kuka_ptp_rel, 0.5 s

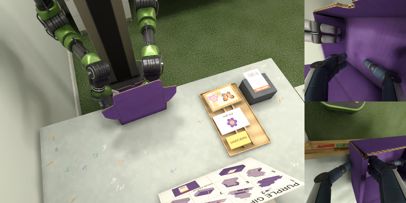R joints -23 -2 94 -23 -88 -69, 459 -66 28, 15 34 -93, -13 94 32, 17, tips 0 -14 141, 12 22 146, -12 20 147. L joints -12 1 88 1 -80 -69, 498 41 36, 21 -67 -71, -2 72 -69, 39, tips 0 28 145, 12 -27 146, -12 -27 147. Torso joints 701. Base. Camera 1008 31 974, -47 7 -88, 29 95 -8

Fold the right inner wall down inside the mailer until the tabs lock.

R: PTP_REL {A1 3.03, A2 -0.55, A3 0.24, A4 4.85, A5 2.43, A6 -3.13}
R: GRIP(1.9)
R: SET_thumb({thumb_x 0.0, thumb_y 1.0, thumb_z -0.3})
R: SET_index({index_x 0.0, index_y -2.7, index_z -0.5})
R: SET_middle({middle_x 0.0, middle_y -1.7, middle_z -2.0})
L: GRIP(69.9)
L: SET_thumb({thumb_x 0.0, thumb_y 1.0, thumb_z 0.0})
